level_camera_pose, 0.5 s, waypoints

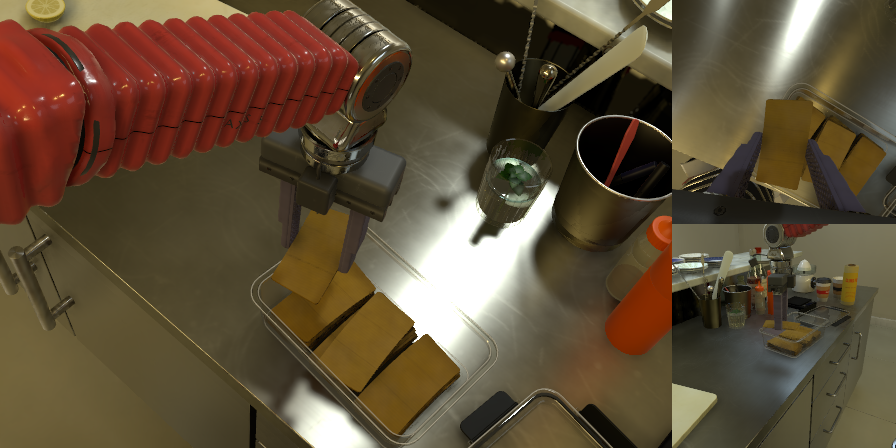R 49 688 450, -1 100 0, 91 1 -41, 58. Camera 799, 8 82 57, 100 -10 0
R512672363499600500591501459058

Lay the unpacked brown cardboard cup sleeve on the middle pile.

R529673345500600500571500430055
